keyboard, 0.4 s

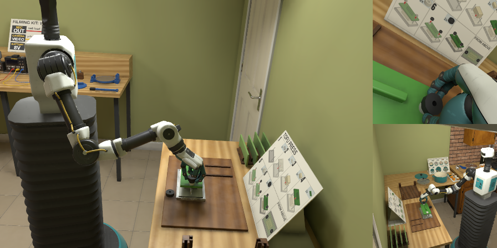R 66 704 1026, 0 100 0, 98 0 -19, 28, tips 15 25 124, 24 68 125, 6 68 126, -10 42 56, -22 42 51. Base. Camera 816, 3 42 91, 100 -6 0

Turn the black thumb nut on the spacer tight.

> w1 e47 x15
